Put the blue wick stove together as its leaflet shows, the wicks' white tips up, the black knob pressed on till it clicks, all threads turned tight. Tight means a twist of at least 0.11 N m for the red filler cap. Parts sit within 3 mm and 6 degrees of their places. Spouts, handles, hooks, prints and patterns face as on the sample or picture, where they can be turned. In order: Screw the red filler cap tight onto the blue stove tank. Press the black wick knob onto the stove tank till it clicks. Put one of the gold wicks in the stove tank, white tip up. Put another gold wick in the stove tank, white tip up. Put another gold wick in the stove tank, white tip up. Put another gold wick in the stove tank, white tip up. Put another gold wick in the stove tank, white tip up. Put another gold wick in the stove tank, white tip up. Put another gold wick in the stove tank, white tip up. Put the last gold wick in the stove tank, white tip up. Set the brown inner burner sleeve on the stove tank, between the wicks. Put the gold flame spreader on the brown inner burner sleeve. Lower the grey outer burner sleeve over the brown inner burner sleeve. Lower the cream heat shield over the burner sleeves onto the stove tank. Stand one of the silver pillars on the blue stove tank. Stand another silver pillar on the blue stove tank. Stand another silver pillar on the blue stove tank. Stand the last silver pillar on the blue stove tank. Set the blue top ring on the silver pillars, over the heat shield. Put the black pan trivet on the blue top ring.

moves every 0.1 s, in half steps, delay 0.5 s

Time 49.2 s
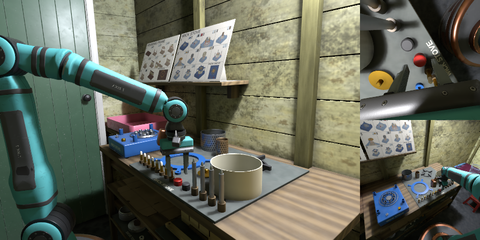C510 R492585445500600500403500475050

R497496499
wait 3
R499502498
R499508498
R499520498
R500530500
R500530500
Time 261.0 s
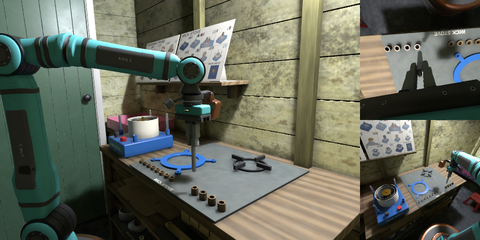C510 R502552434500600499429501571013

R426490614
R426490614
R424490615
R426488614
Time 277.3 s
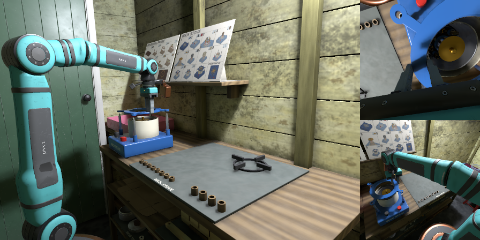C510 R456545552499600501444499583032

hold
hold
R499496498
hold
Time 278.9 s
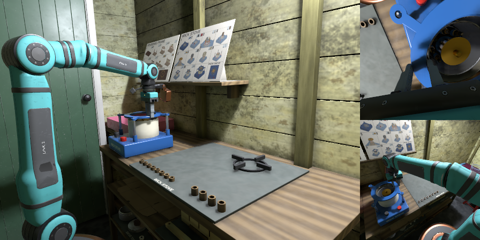C510 R456549552499600502444498583042

R503472493
R517462485499500498500
R536460471499500498488
R562476452
R584496434
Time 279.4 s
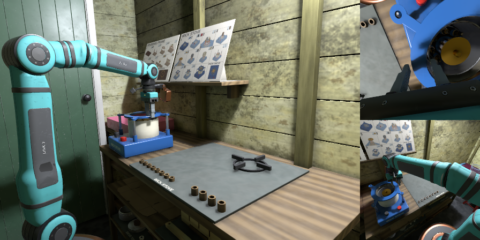C510 R456549552499600502444498583044

R598516423
R604530417500498500500
R604538417
R603544415
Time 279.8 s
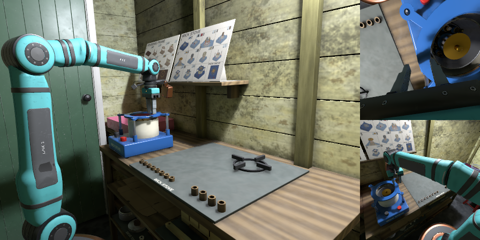C510 R460543550500600501444499583033

R602544416
R601546415
R601546415
R601546415
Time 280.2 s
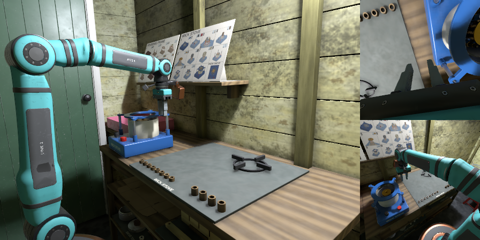C510 R479547535499600502443498582032

R601546415
R599544416
R601544415
R602542416496498498500
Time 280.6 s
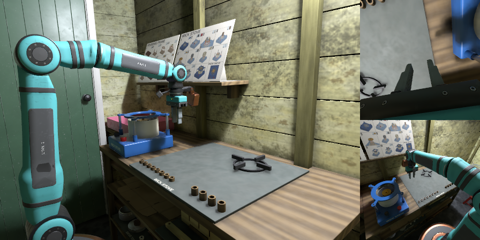C510 R494554523499600502443498582032

R604540417
R606538421
R607538422
R607538422
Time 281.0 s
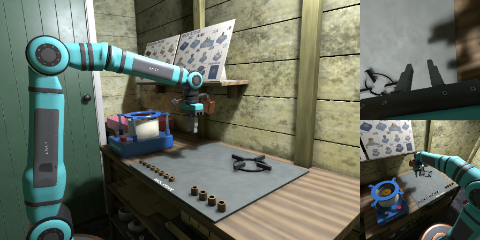C510 R511562508499600502443498582032

R608538424
R606540428
R601542435
R586544444
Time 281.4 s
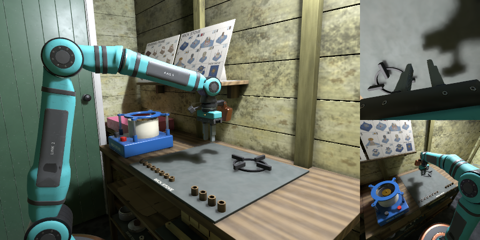C510 R529569494499600500442499582032

R559542463
R533534478
R514520492
hold
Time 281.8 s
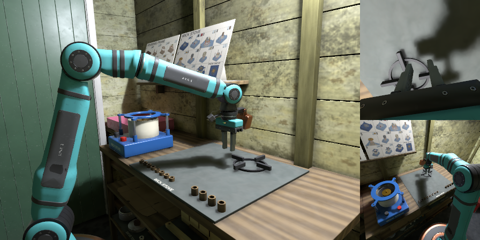C510 R548576481499600500442499582032

R499500498
hold
hold
hold
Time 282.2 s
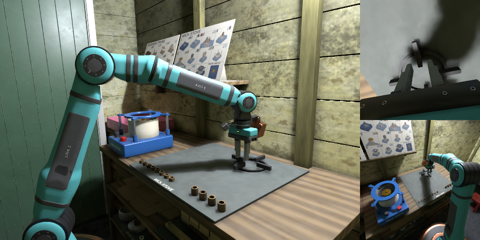C510 R558584475500600500442500582032

hold
R497496502
hold
R495496503
R497496502
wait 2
R498498501
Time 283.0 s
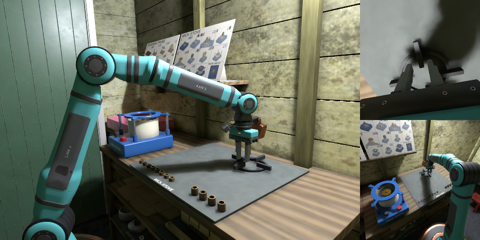C510 R558584475500600500442500582032

R498504501
R497510499
R497522499
R497530499
R498530501
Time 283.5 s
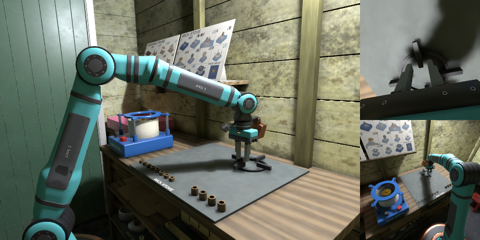C510 R558584475500600500442500582032

R498522501
R497512499
hold
hold
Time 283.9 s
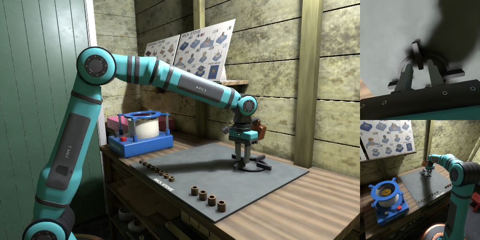C510 R558588475500600500442500582032

R498496501500500500468
hold
R498498501
hold
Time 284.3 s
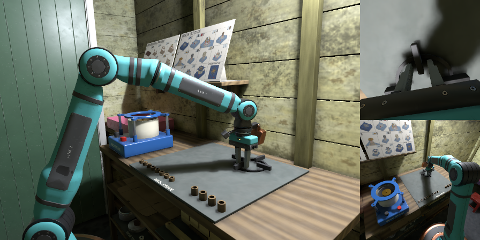C510 R558591475500600500442500582032

hold
hold
hold
hold
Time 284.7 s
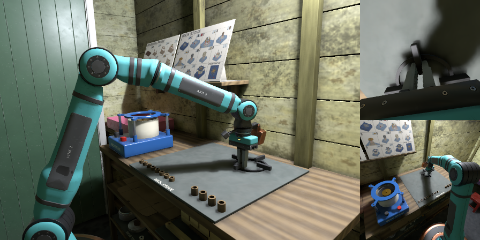C510 R558591475500600500442500582011

R498496501
R497486502
R496470500
R492442502
R486420504
R476410507
R470416508
R470432508
R475450508
R482468506
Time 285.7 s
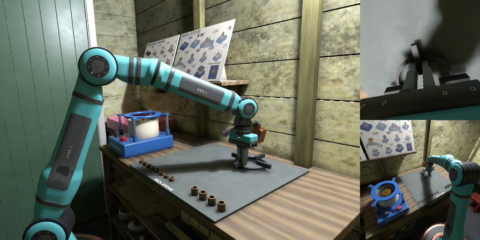C510 R558588475499600500442500582011

R490482503
hold
R498494501501500497500
hold
